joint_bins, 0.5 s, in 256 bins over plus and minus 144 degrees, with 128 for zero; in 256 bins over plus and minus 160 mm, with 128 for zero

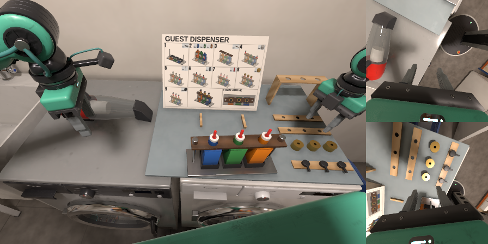R joints 107 96 -100 122 93 -97 -76, 387 -501 163, -2 1 -100, -98 -22 1, 50. L joints 103 45 -84 124 -74 97 -8, 442 158 251, 0 0 -100, -100 -3 0, 54. Torso joints 629. Base. Camera 130 -17 567, 64 -13 -76, -20 -98 0

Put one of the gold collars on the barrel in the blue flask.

126 128 117 127 121 139 127 116 128 128 128 128 128 128 128 125 130 128 128 128
